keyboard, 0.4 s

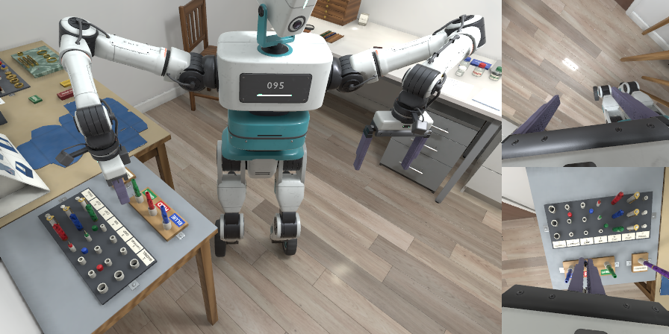R -327 667 533, -1 100 -1, -54 0 84, 8. L 388 590 610, 0 100 0, -100 0 -5, 128. Base. Camera 831, 3 71 70, 100 -4 0

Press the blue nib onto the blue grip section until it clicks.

R> d77 r9 w5 x8
